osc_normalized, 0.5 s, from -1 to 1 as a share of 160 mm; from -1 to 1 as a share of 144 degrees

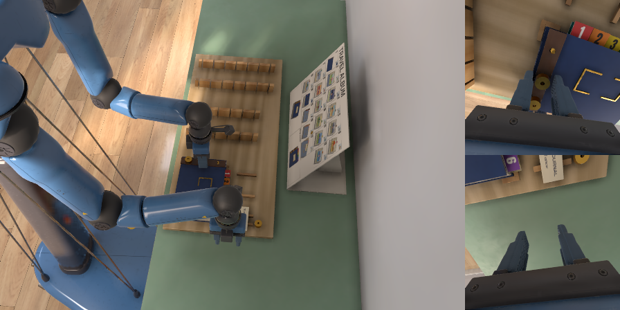R 514 -202 100, 0 0 -100, 100 -6 0, 48. L 422 84 78, 1 0 -100, 5 -100 0, 31. Base. Camera 545 -805 1399, -2 57 -82, 100 4 0

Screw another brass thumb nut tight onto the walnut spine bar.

[0.000, 0.000, 0.000, 0.000, 0.000, 0.000, -0.02, -0.002, 0.002, -0.004, 0.000, 0.000, 0.435, 0.33, 0.000, 0.000, 0.000]
